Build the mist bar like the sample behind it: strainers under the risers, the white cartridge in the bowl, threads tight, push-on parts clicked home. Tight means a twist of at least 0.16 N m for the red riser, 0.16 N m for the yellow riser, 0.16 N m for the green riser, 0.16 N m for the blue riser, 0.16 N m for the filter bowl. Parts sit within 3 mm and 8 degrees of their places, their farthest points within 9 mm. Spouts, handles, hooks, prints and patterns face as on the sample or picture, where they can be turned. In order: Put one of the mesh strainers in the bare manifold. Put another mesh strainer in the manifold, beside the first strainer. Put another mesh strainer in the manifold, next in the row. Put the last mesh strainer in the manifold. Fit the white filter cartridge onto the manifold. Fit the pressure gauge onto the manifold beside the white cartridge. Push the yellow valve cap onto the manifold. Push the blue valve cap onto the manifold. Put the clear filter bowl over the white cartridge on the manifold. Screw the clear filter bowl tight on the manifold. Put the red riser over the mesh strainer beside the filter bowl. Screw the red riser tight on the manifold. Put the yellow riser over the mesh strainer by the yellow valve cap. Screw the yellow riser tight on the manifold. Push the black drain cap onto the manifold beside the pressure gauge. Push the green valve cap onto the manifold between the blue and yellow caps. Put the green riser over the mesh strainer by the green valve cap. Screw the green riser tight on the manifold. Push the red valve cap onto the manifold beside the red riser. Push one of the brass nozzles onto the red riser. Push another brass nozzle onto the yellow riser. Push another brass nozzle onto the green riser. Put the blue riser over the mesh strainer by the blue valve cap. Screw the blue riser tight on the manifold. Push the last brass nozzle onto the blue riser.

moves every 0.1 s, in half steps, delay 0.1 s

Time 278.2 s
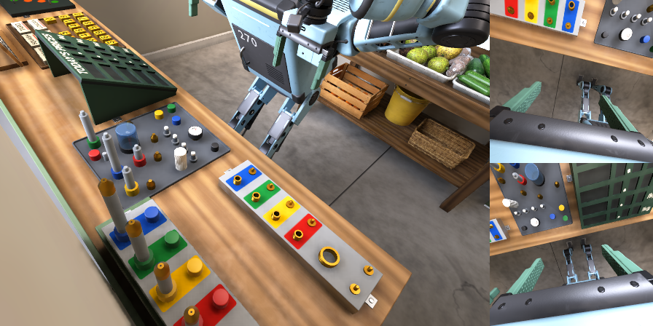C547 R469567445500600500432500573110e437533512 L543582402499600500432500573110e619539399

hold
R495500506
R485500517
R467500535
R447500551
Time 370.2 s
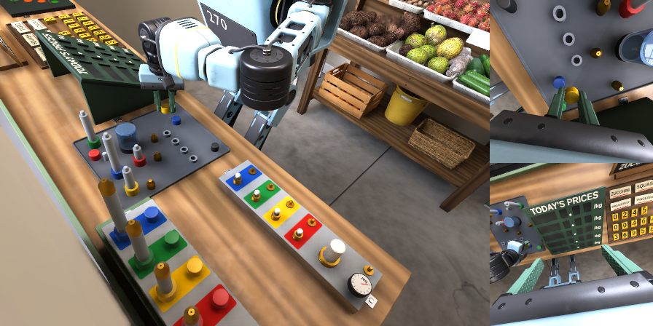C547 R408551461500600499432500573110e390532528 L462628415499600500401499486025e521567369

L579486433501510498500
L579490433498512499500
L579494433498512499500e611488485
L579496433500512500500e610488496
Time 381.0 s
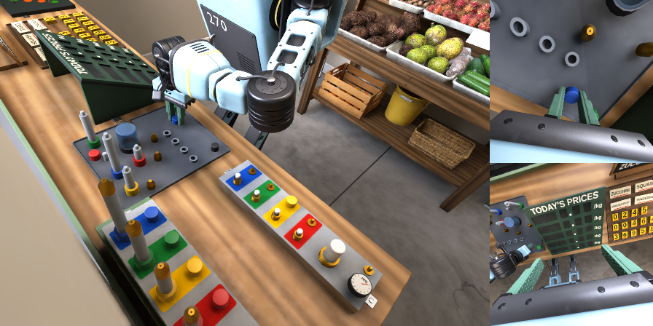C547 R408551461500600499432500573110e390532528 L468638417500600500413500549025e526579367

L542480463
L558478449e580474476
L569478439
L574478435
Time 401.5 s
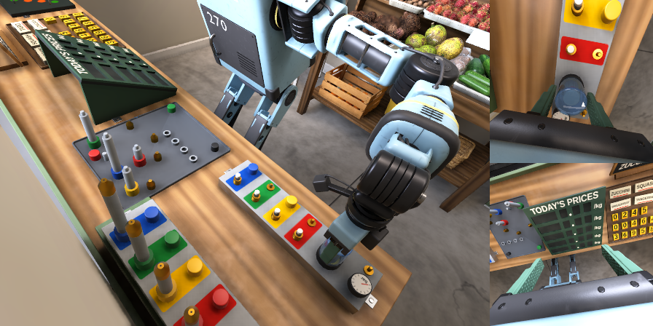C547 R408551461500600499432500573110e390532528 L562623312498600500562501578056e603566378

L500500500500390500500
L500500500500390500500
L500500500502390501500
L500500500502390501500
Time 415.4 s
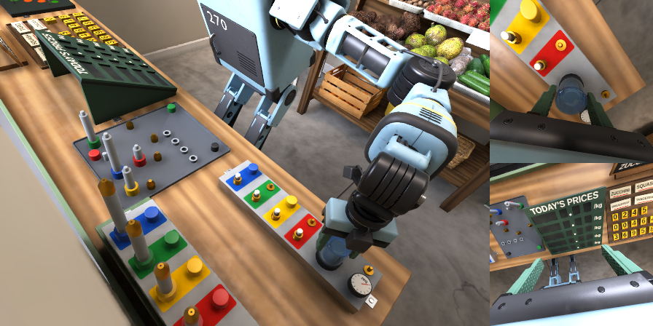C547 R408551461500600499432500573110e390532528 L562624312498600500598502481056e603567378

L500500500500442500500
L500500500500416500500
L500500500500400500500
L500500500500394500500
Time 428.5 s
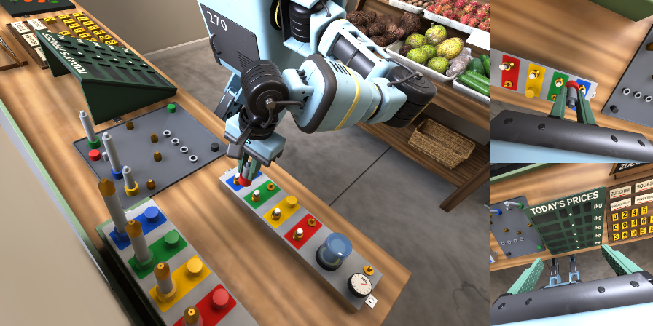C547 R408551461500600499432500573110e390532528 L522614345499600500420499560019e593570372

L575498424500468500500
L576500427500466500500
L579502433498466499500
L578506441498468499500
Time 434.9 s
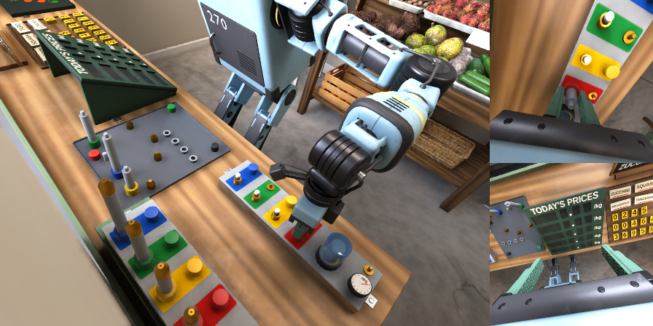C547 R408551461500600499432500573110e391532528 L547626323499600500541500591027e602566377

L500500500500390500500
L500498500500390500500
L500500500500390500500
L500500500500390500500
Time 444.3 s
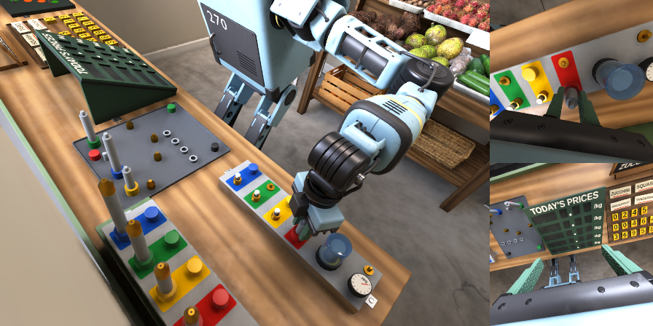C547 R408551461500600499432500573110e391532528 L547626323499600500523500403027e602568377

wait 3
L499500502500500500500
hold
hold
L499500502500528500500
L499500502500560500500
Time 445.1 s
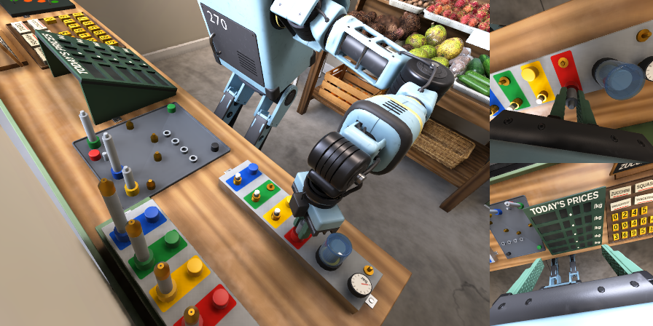C547 R408551461500600499432500573110e391532528 L547626323499600500521500402019e602568377

L499500502500586500500
L500500500500602500500
L500500500500610500500
L500500500500610500500
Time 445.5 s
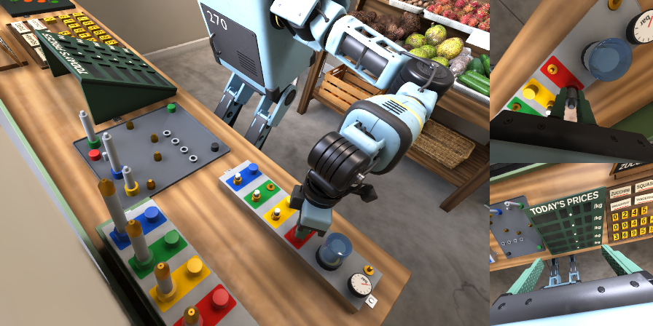C547 R408551461500600499432500573110e391532528 L547626323499600500457500410019e602568378

L500500500500610500500
L500500500500610500500
L500500500502610501500
L500500500502610501500
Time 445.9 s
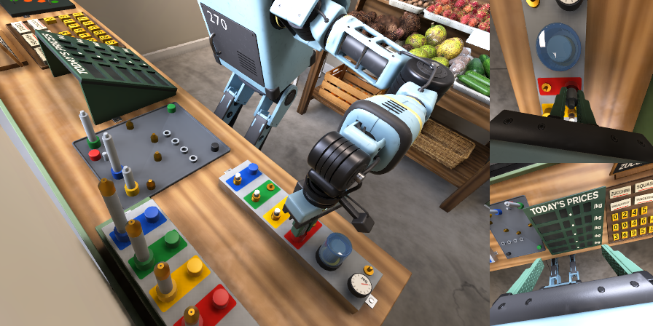C547 R408551461500600499432500573110e391532528 L547626323499600500405499469019e602568378

L500500500500610500500
L500500500500610500500
L500500500502610501500
L499500502500610500500
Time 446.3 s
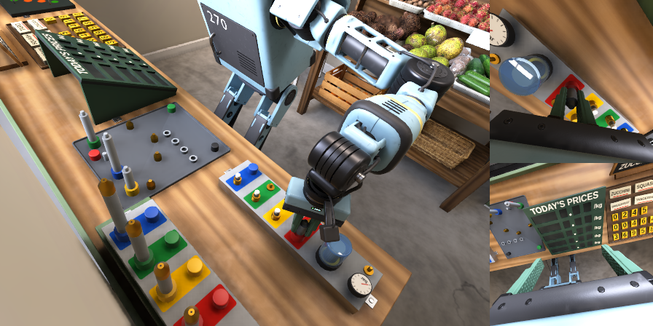C547 R408551461500600499432500573110e391532528 L547626323499600500412499548019e602568378

L499500502500610500500
L499500502503610499500
L499500502500610500500
L499500502500610500500
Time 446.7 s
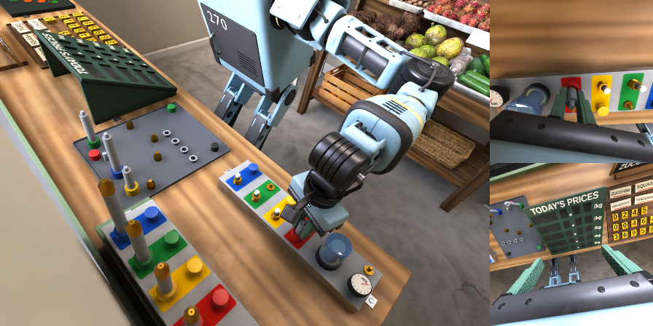C547 R408551461500600499432500573110e391532528 L547626323499600500464500593019e602568378

L499500502501610498500
L499500502500610500500
L499500502500610500500
L499500502501610498500
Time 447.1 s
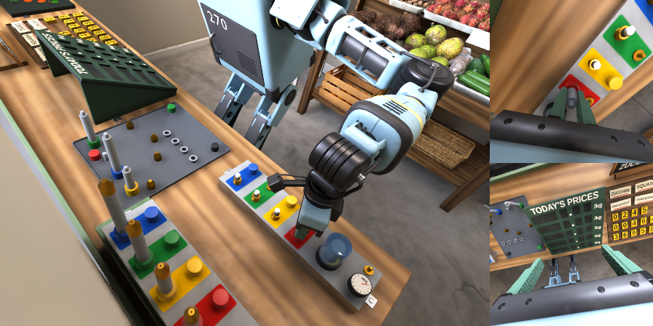C547 R408551461500600499432500573110e391532528 L547627323499600500552501585019e602568378

L499500502500610500500
L499500502500610500500
L499500502501610498500
L499500502500608500500
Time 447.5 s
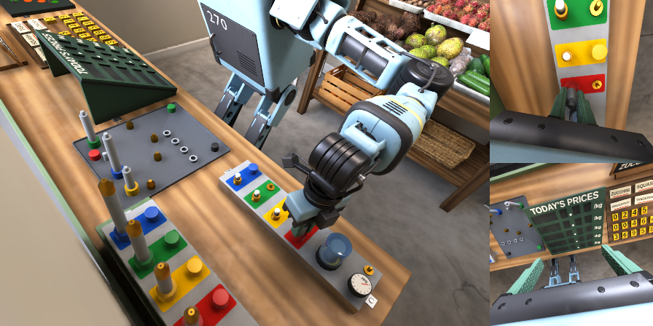C547 R408551461500600499432500573110e391532528 L547627323499600500598501521019e602569378

L499500502500594500500
L499500502500574500510
L499500502500544500508
hold
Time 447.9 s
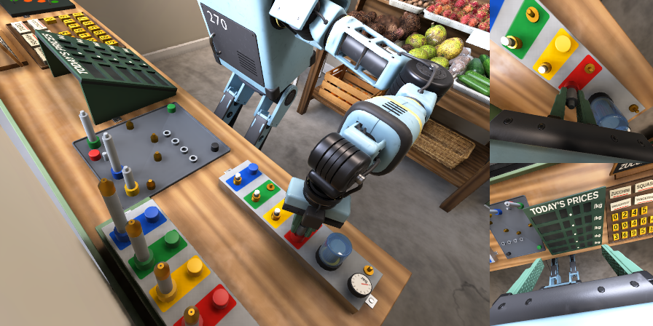C547 R408551461500600499432500573110e391532528 L547627323499600500591501460027e602569378

hold
L500500500500494500500
L500500500500470500500
L502498501500442500500
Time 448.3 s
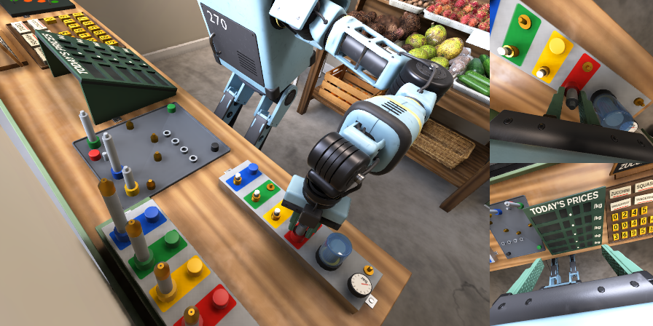C547 R408551461500600499432500573110e391532528 L547627323499600500592501461027e602569378

L502500501500416500500e499492497
L500500500500398500500
L499498497500392500500
L500500500500390500500
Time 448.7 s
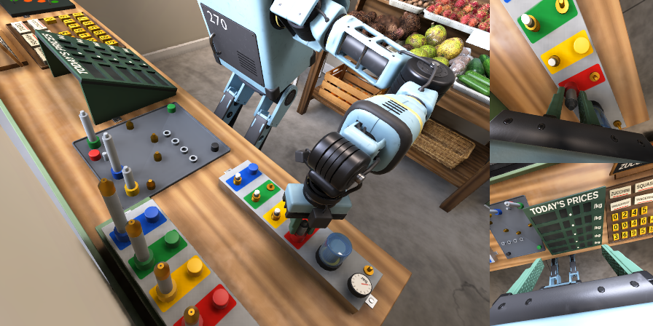C547 R408551461500600499432500573110e391532528 L547626323499600500597501524027e602568378

L500502500500390500500
L500500500500390500500
L500500500500390500500
L500500500500390500500
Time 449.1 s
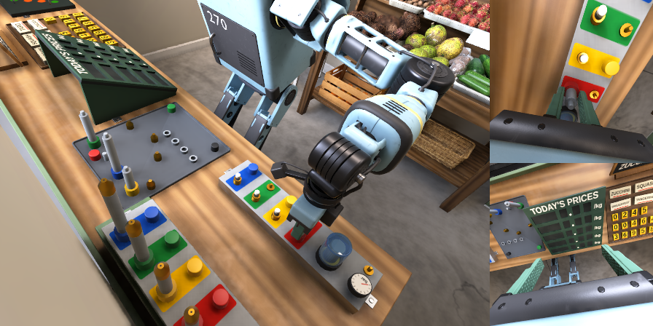C547 R408551461500600499432500573110e391532528 L547626323499600500549501587027e602568378

L500500500500390500500
L500500500500390500500
L500500500500390500500
L500500500500390500500
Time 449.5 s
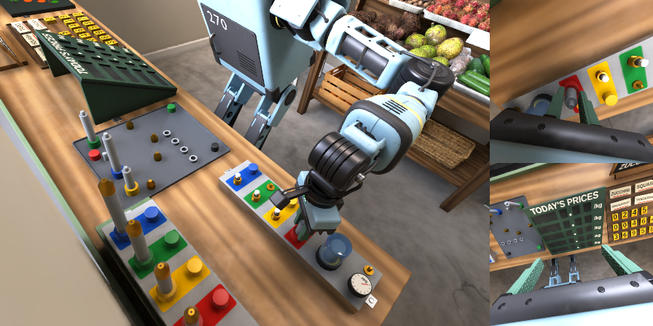C547 R408551461500600499432500573110e390532528 L547626323499600500471500596027e602568378

L500500500500390500500
L500500500500390500500
L500500500500392500500
L500500500500390500500
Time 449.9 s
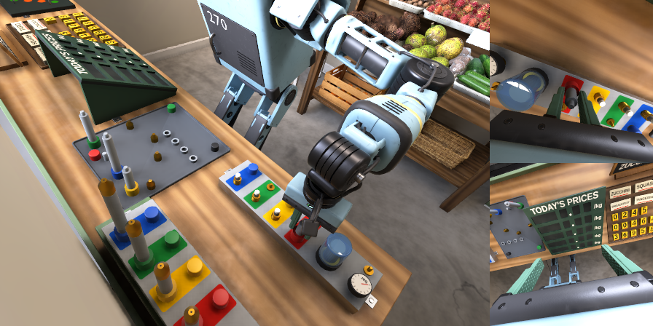C547 R408551461500600499432500573110e390532528 L547626323499600500415500553027e602568378

L500500500500390500500
L500500500500390500500
L500500500500390500500
L500500500500390500500
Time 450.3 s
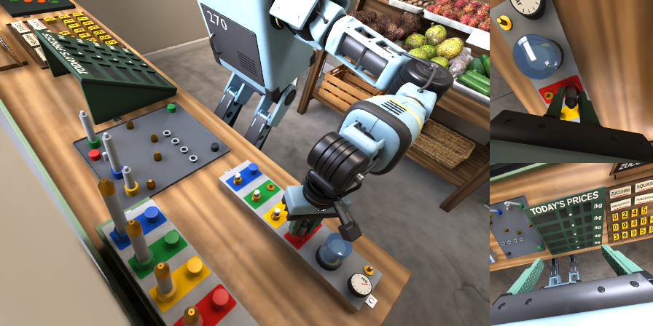C547 R408551461500600499432500573110e390532528 L547626323499600500406499466027e602569378

L500500500500390500500
L500500500500390500500
L500500500500390500500
L500500500500394500500
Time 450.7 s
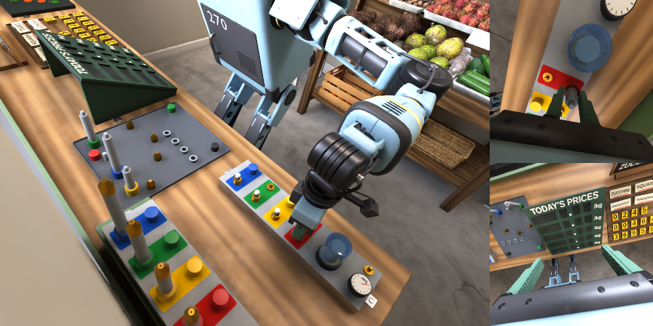C547 R408551461500600499432500573110e391532528 L547626323499600500451500413027e602569378

L500500500498406499500
L500500500498424499500e504490502
L500500500499456502500
hold
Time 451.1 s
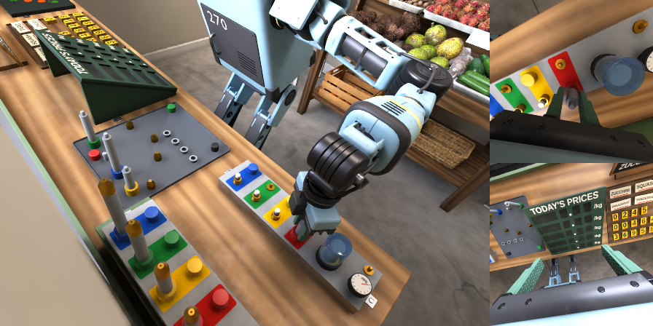C547 R408551461500600499432500573110e391532528 L547627323500600500518500402027e602569378

hold
L500500500500500500484
hold
hold
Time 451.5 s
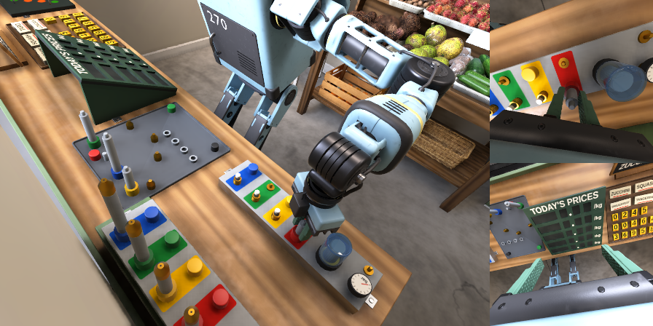C547 R408551461500600499432500573110e390532528 L547627323499600500525500403019e602568378

hold
hold
hold
L499500502500528500500
L499500502501560498500
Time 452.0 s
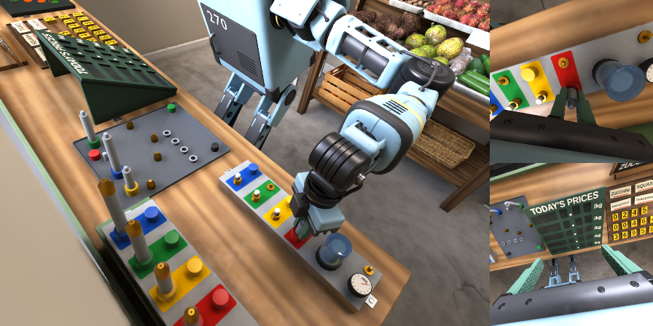C547 R408551461500600499432500573110e391532528 L547627323499600500517500402019e602568378

L499500502501584498500
L499500502500596500500
L499500502500604500500
L499500502500606500500
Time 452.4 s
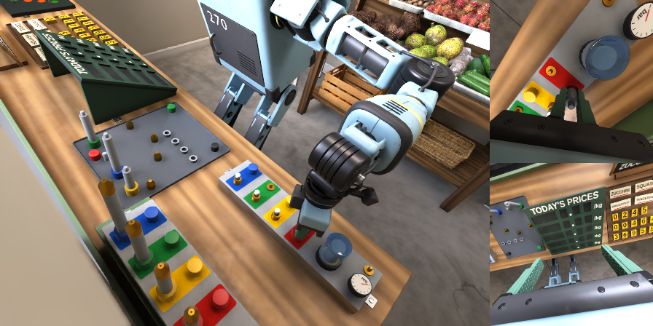C547 R408551461500600499432500573110e391532528 L547627323499600500452499412019e602568378

L499500502500606500500
L499500502500606500500
L499500502500606500500
L499500502500606500500
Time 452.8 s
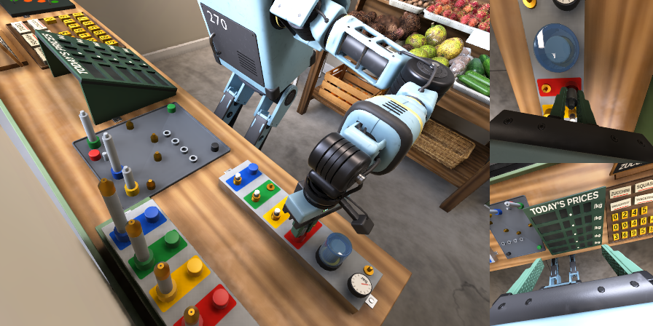C547 R408551461500600499432500573110e391532528 L547627323499600500404499471019e602568378

L499500502500606500500
L499500502500604500500
L499500502500604500500
L499500502500606500500
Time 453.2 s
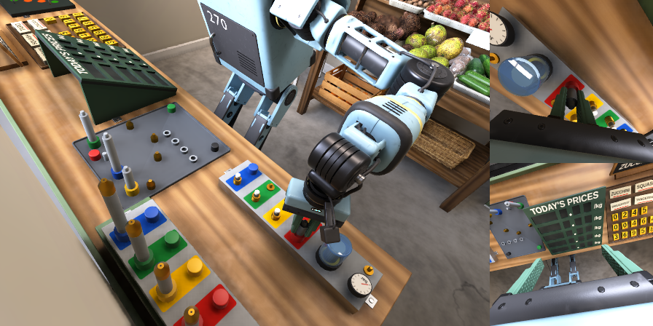C547 R408551461500600499432500573110e391532528 L547627323499600500407499537019e602568378

L499500502500606500500
L499500502500606500500
L499500502500606500500
L499500502500606500500
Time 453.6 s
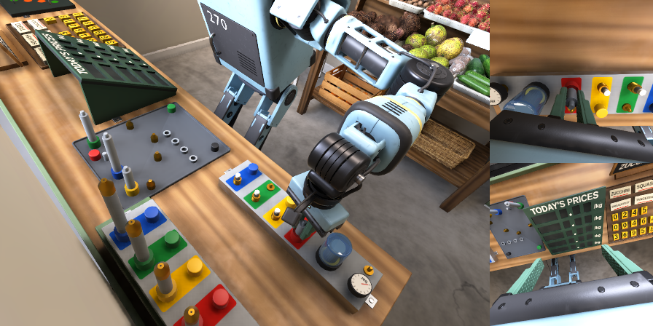C547 R408551461500600499432500573110e391532528 L547627323499600500469500595019e602569378

L499500502500604500500
L499500502500604500500
L499500502500606500500
L499500502500606500500
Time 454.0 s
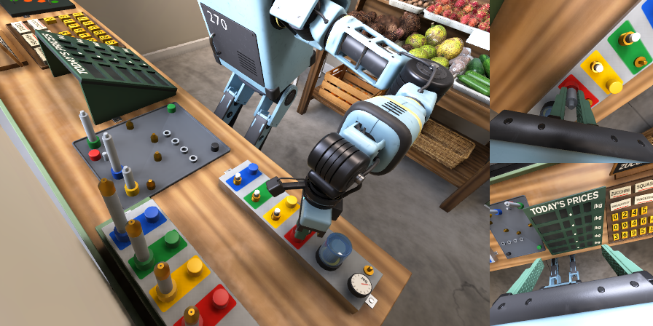C547 R408551461500600499432500573110e391532528 L547627323499600500544501590019e602569378

L499500502500606500500
L499500502500604500500
L499500502500590500500
L499500502500574500500
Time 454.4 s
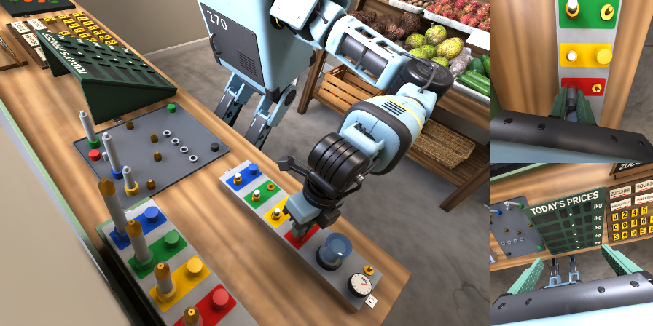C547 R408551461500600499432500573110e391532528 L547627323499600500593501538019e602569378

L499500502500556500500
L499500502500540500500
L499500502500522500500
hold
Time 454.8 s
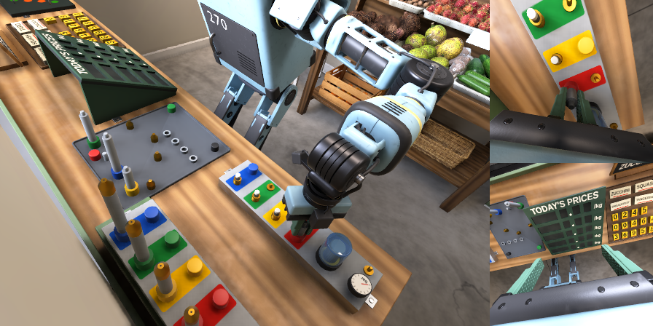C547 R408551461500600499432500573110e391532528 L547627323499600500600501510019e602569378

hold
L499500502500500500511
hold
hold
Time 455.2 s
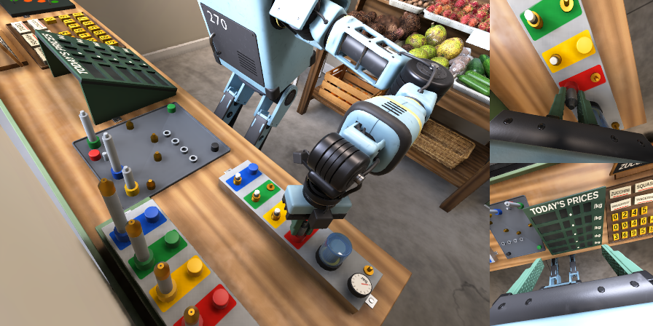C547 R408551461500600499432500573110e391532528 L547627323499600500600501509030e602569378

hold
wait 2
L501486498
L500470500
L500444500
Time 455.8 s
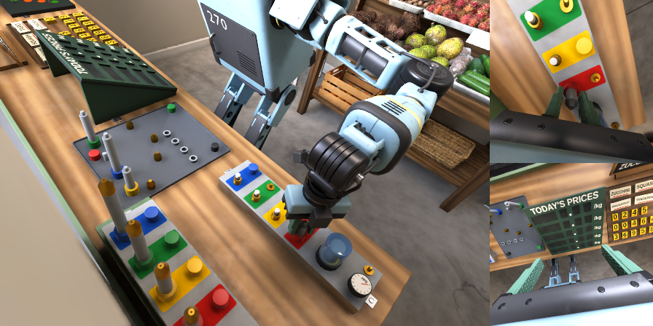C547 R408551461500600499432500573110e391532528 L547625323499600500600501508030e603568378

L497424501
L487408504500496500500e486496488
L470410510500488500506
L447434516500478500500
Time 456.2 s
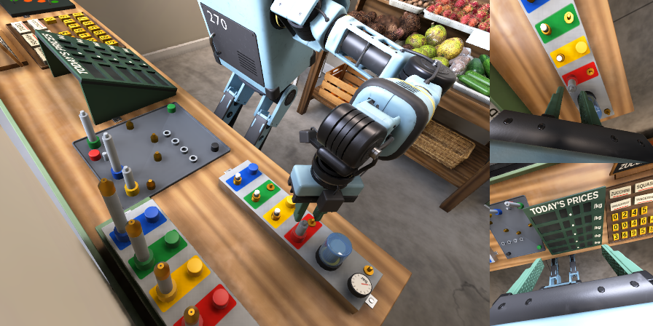C547 R408551461500600499432500573110e391532528 L545608324499600499599501511031e600568376

L428466522502470501500
L418488523502464501500
L416498524501462498500e441522474
L415502526501464498500e445502476
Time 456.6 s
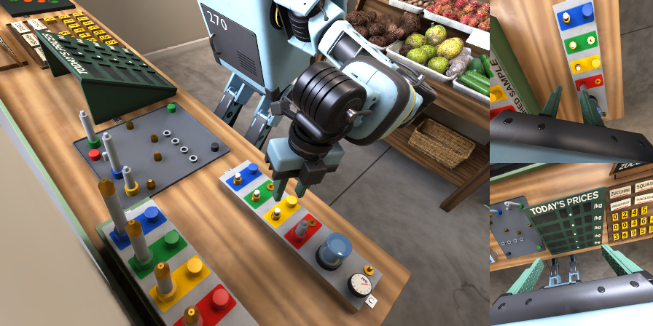C547 R408551461500600499432500573110e391532528 L533601328498600500595502530036e591573371

L415500526500464500500e447492477
L415502526500462500500e446494479
L414500523500462500500e445486481
L414500523499464502500e439486482
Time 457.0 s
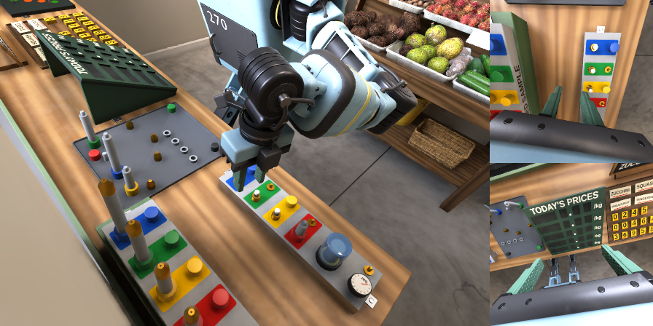C547 R408552461500600500432500573110e391532528 L512602334500600500582500558036e576572365

L415500526499464502500e440486485
L417502527500462500500e435490487
L416502524500462500500e433486490
L416504524500464500500e429490493
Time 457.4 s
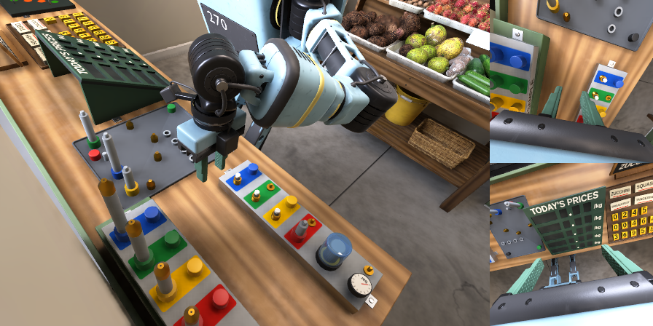C547 R408552461500600500432500573110e390532528 L496601339499600500566500575036e566570363

L416504524499464502500e428496497
L415510526500462500500
L413508525500462500500
L415514526500464500500
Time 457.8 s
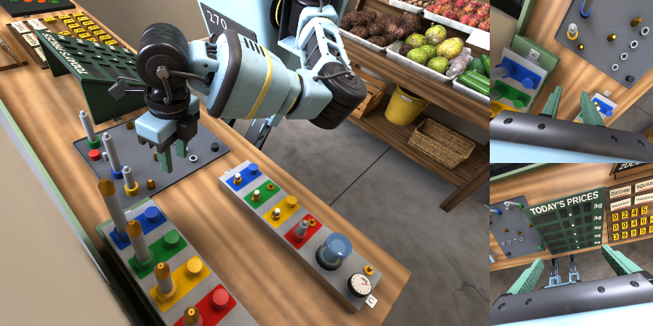C547 R408551461499600499432500573110e391532528 L475603345500600500539500592036e545569362

L416518524499464502500
L417530525499464502500
L424540522499466502500
L447542516500478500500
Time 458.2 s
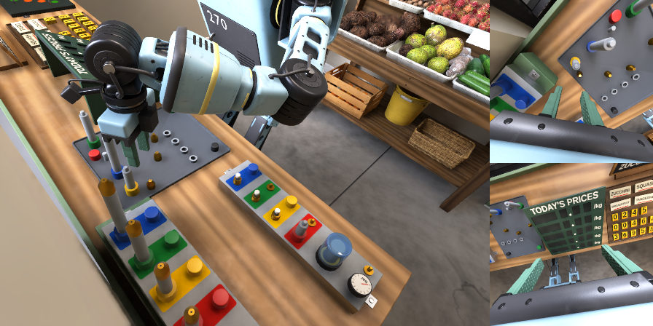C547 R408551461499600499432500573110e391532528 L457608350500600500513500599036e529572366

L473538509500488500500
L492526503
L500516500
L501508498
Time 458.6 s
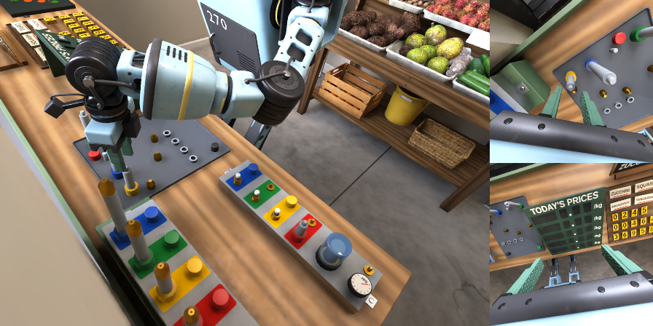C547 R408551461500600499432500573110e391532528 L452615352500600500505500600036e526575367

L500506500e504496497
hold
hold
hold
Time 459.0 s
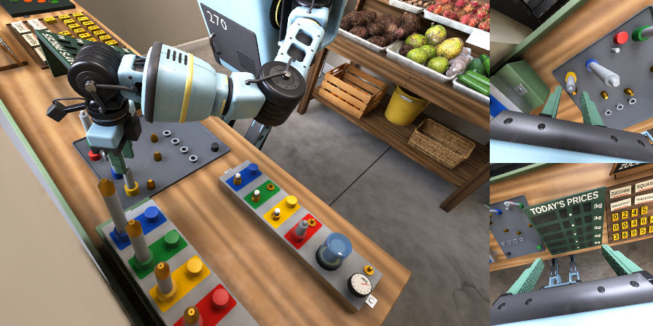C547 R408552461500600499432500573110e390532528 L452616352500600500505500600036e526574367

L500500500
hold
hold
L499512497
L499526497
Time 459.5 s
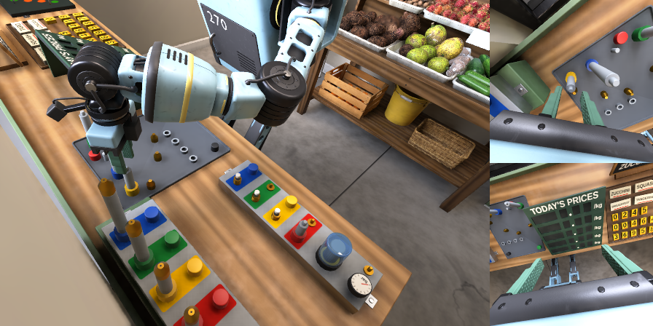C547 R408551461500600499432500573110e390532528 L452617351499600500505500600036e526575367

L498534499
L500536500
L500538500
L501538498
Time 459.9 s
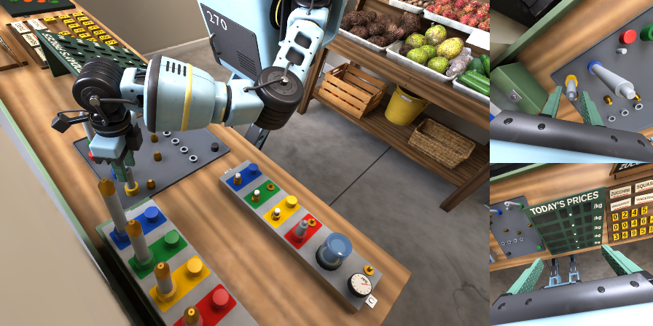C547 R408551461500600499432500573110e390532528 L451623351500600500505500600036e526577367

L500526500
L500512500
L500506500
hold
